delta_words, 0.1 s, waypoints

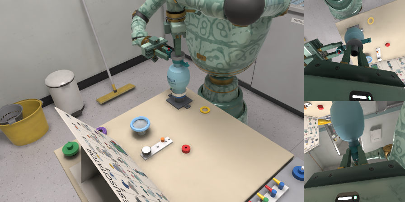R 21 505 900, 60 2 -80, 80 -1 60, 21. L 53 459 855, 0 100 0, 11 0 -99, 20. Base. Camera 712, -6 63 77, 100 10 0

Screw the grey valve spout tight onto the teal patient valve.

R down 1 tipaway 0 close 21 L down 5 cw 7 close 20 B500500501
